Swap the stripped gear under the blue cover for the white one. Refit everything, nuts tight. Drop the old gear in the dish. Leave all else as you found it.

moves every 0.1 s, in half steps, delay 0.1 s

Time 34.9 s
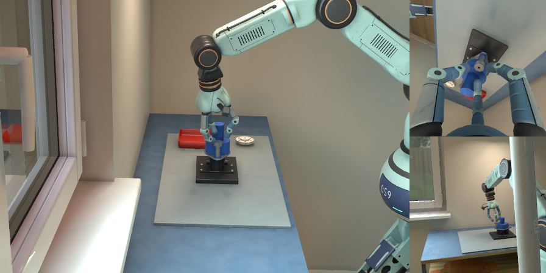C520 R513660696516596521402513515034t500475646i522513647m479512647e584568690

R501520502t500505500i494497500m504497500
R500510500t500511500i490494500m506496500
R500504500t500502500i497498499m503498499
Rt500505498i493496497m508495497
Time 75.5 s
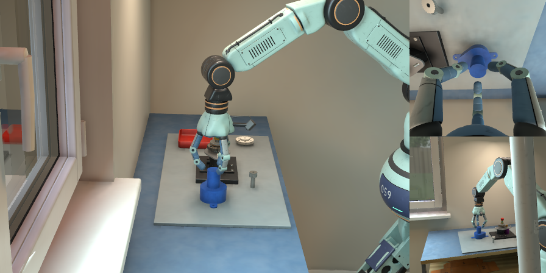C520 R511668663500600500444500417044t500470646i526515646m474515646e586567682

R501472523500586500500
R502472532500602500500t500501500i499499500m501499500
R503474537500608500500t500505499i493496498m507496498
R502478539500612500500t500501500i498499500m502499500
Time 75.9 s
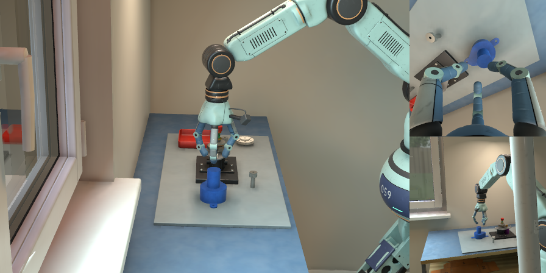C520 R511662669500600500405500468043t500471646i526515646m474515646e589564684

R502482542500610500500t500506499i493496498m507496498
R503484544500608500500t500501500i499500500m501500500
R504484545500610500500t500506499i493496498m507496498
R503484544500610500500t500499501i502501502m498501502
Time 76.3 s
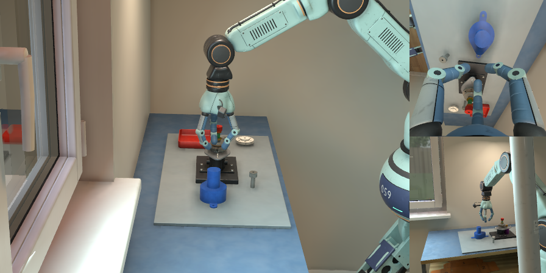C520 R512658678500600500412500548032t500475646i520512645m479512645e590561688

R502484547500612500500
R502486547500610500500
R504486545500610500500i502501500m498501500
R504486545502610499500
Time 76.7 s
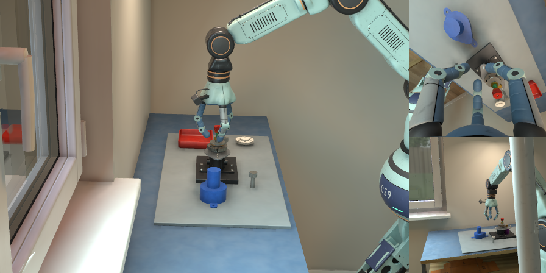C520 R513655688500600499476501597035t500474647i522513647m478513647e592559692

R504486545502608499500
R502484547501612502500
R501484545501610502500
R501486545500608500500
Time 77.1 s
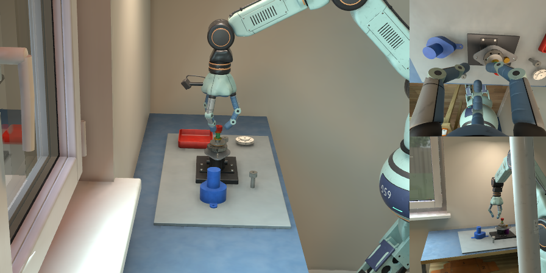C520 R513651699500600500563500578036t500474647i522513646m477513646e594556697

R503486544500606500500
R502488539500592500500
R503490529502572499500
R502494518502546499500
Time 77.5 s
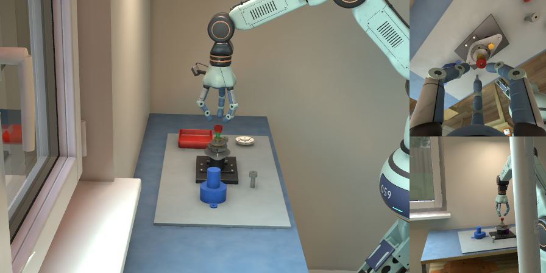C520 R514649707500600499598500521036t500474647i522513646m477513646e595555700

R500498507500520500500
R499500503500506500500
hold
hold
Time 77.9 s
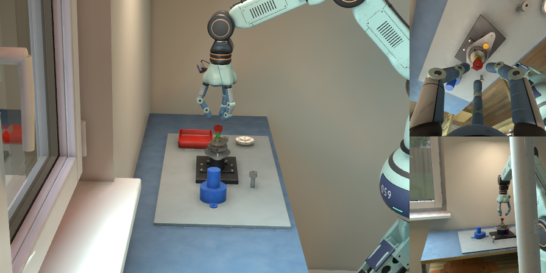C520 R514648708500600500599500511036t500474647i522513646m477513646e595555701

R500514500
R500528500
R500534500
R500532500
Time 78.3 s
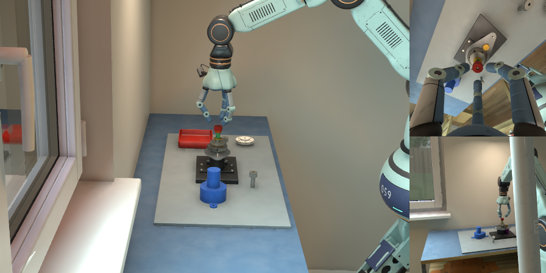C520 R514653708500600500599500512036t500474647i522513646m477513646e593557701

R502526499
R500518500t500506500i495497500m505497500
Rt500512500i490494500m510494500
R500502500500498500500t500508500i493496500m508496500
